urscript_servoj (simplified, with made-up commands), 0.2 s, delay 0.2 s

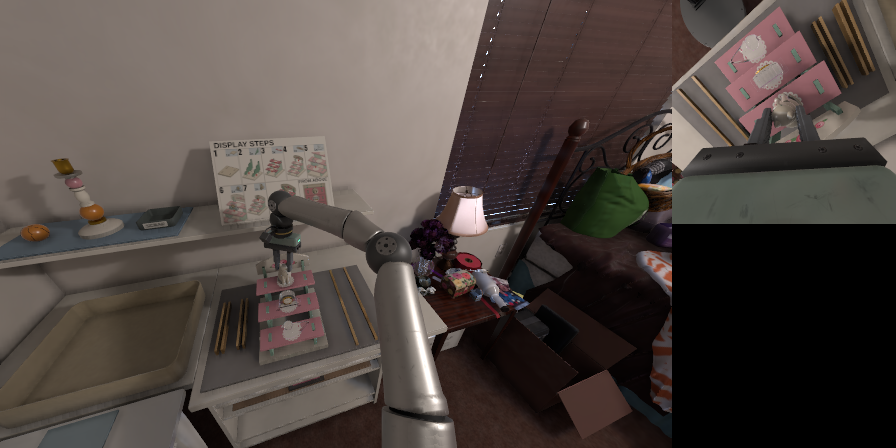R joints 23 61 76 67 -49 93 -109, 627 131 235, -15 9 -99, 50 86 1, 33. Torso joints 469. Camera 19 125 745, 83 -24 -51, -28 -96 0
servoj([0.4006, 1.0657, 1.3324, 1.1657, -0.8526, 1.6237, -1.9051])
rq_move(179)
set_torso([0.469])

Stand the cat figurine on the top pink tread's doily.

servoj([0.3975, 1.0724, 1.3238, 1.1738, -0.8632, 1.6161, -1.9209])
rq_move(193)
